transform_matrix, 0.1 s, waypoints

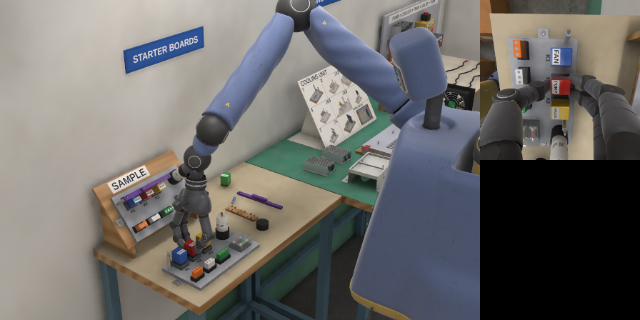R 620 251 57, -1 17 -98, 99 -11 -3, 28, tips 0 -25 175, 15 25 178, -15 26 178. Camera -343 1392 1069, 51 -74 -45, -83 -56 -1
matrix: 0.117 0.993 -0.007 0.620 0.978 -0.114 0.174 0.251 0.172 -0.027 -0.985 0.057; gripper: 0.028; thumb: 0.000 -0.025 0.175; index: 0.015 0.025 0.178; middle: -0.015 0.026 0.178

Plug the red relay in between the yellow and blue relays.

matrix: 0.117 0.993 -0.003 0.620 0.978 -0.115 0.172 0.251 0.171 -0.023 -0.985 0.059; gripper: 0.013; thumb: 0.000 -0.016 0.171; index: 0.015 0.017 0.176; middle: -0.015 0.018 0.175
